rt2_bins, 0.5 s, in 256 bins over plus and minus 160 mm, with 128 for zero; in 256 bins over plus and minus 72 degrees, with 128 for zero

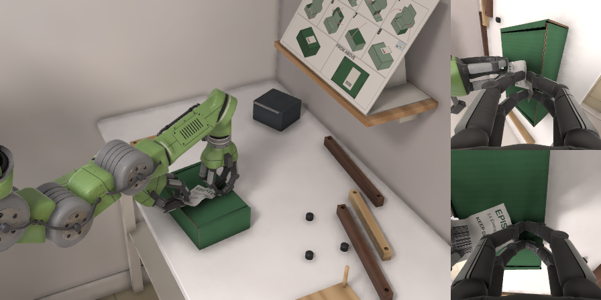R 667 -10 88, 0 0 -100, 100 0 0, 0, tips 18 -6 144, 18 3 145, -18 3 144, -18 -6 144. L 550 -9 108, 75 2 -66, -66 -1 -75, 0, tips 18 5 147, 18 -8 147, -18 -2 145, -18 17 145. Base. Camera 25 -1073 1125, 43 68 -59, 85 -53 0

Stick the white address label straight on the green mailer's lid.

0 129 84 163 128 128 127 255 128 128 128 128 128 127 128 128 128 128 128 128 143 129 155 128 106 117 255 128 128 128 128 128 128 128 128 128 128 128 128 128 128 128
